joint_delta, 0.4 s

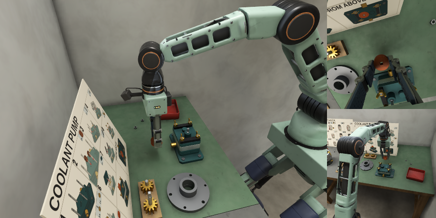R joints -1 36 -12 73 7 73 -11, 602 -68 85, -1 0 -100, -1 -100 0, 37. Torso joints 243. Base. Camera 687 426 522, -19 -82 -54, -97 23 -2

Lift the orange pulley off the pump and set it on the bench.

R507568508477509449500490 B500500500
